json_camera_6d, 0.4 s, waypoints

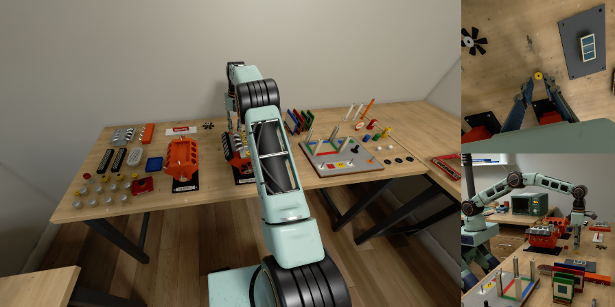R 21 -122 878, 0 72 70, 99 -11 11, 27. Base. Camera 1392, 0 -70 -71
{"arm": {"position": [0.021, -0.122, 0.878], "rotation": [-0.154, -0.688, 0.709, 0.988, -0.110, 0.108], "gripper": 0.027}, "base": [0.000, 0.000, 0.000]}

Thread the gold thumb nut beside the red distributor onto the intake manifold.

{"arm": {"position": [0.023, -0.101, 0.898], "rotation": [-0.153, -0.693, 0.704, 0.988, -0.109, 0.108], "gripper": 0.027}, "base": [0.000, 0.000, 0.000]}
